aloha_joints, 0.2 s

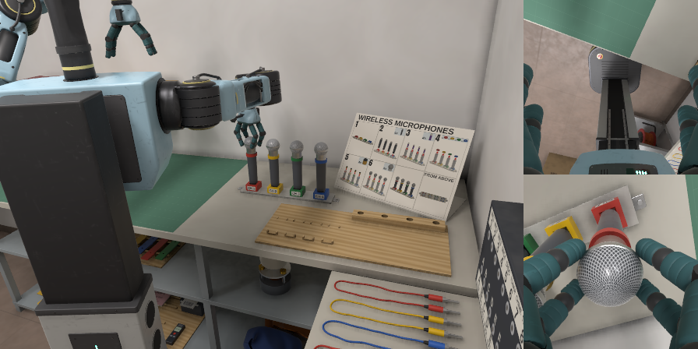R joints 86 36 -94 55 -89 83 150, 606 -301 979, 0 1 -100, 66 75 0, 36, tips 19 -26 130, 19 26 131, -19 27 131, -19 -28 131. L joints 145 -1 -129 51 -27 103 -51, 482 38 1338, 0 0 -100, 0 -100 0, 112, tips 19 66 131, 19 -66 131, -19 -66 131, -19 66 131. Torso joints 767. Base. Camera -741 -406 1441, 91 5 -40, 2 -100 -6
[2.523, -0.012, -2.253, 0.890, -0.474, 1.795, -0.894, 1.00, 0.019, 0.066, 0.131, 0.019, -0.066, 0.131, -0.019, -0.066, 0.131, -0.019, 0.066, 0.131, 1.503, 0.624, -1.641, 0.955, -1.548, 1.446, 2.619, 0.32, 0.019, -0.026, 0.130, 0.019, 0.026, 0.131, -0.019, 0.027, 0.131, -0.019, -0.028, 0.131, 0.767, 0.000, 0.000, 0.000]

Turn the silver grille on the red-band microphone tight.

[2.522, -0.013, -2.253, 0.888, -0.474, 1.796, -0.894, 1.00, 0.019, 0.066, 0.131, 0.019, -0.066, 0.131, -0.019, -0.066, 0.131, -0.019, 0.066, 0.131, 1.499, 0.620, -1.634, 0.949, -1.552, 1.452, 2.092, 0.36, 0.019, -0.028, 0.130, 0.019, 0.028, 0.131, -0.019, 0.028, 0.131, -0.019, -0.030, 0.131, 0.767, 0.000, 0.000, 0.000]
